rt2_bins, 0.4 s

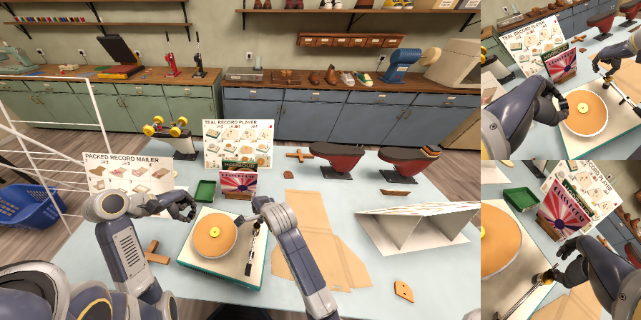R 429 -37 140, 1 -1 -100, 97 24 1, 29, tips 14 29 123, 24 73 125, 7 74 126, -10 40 66, -21 39 59. L 365 194 238, -10 -41 -91, -97 23 1, 9, tips 14 -31 124, 15 -65 125, 7 -45 63, -10 -43 55, -22 -42 50. Base. Camera 117 8 737, 72 6 -69, 8 -100 0

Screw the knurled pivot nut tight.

0 117 130 128 128 128 128 125 128 124 128 128 128 128 128 128 128 128 128 128 128 128 128 127 127 128 128 128 128 255 128 128 128 128 128 128 128 128 128 128 128 128 128 128 128 128 128 128
